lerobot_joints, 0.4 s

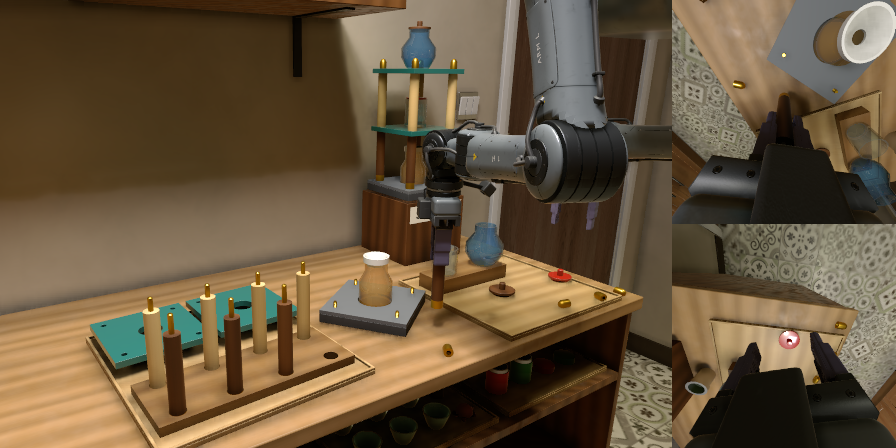R joints -21 -1 4 111 25 -91 42, 300 -300 943, 0 0 -100, -95 -31 0, 72. L joints -25 11 -22 117 23 -90 59, 259 179 951, 0 0 -100, 85 -53 0, 23. Torso joints 664. Base. Camera -466 886 1292, 81 -52 -27, -54 -84 1
{"right_j1.pos": -20.6, "right_j2.pos": -1.4, "right_j3.pos": 4.1, "right_j4.pos": 111.4, "right_j5.pos": 25.4, "right_j6.pos": -90.8, "right_j7.pos": 42.1, "right_grip.pos": 76, "left_j1.pos": -25.2, "left_j2.pos": 10.8, "left_j3.pos": -22.0, "left_j4.pos": 117.2, "left_j5.pos": 22.9, "left_j6.pos": -89.9, "left_j7.pos": 59.4, "left_grip.pos": 24, "t1.pos": 664.3, "forward.pos": 0.0, "left.pos": 0.0, "turn_left.pos": 0.0}

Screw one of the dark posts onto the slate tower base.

{"right_j1.pos": -20.6, "right_j2.pos": -1.4, "right_j3.pos": 4.1, "right_j4.pos": 111.4, "right_j5.pos": 25.4, "right_j6.pos": -90.8, "right_j7.pos": 42.1, "right_grip.pos": 76, "left_j1.pos": -18.9, "left_j2.pos": 12.8, "left_j3.pos": -27.3, "left_j4.pos": 115.8, "left_j5.pos": 35.2, "left_j6.pos": -93.8, "left_j7.pos": 82.8, "left_grip.pos": 0, "t1.pos": 664.3, "forward.pos": 0.0, "left.pos": 0.0, "turn_left.pos": 0.0}
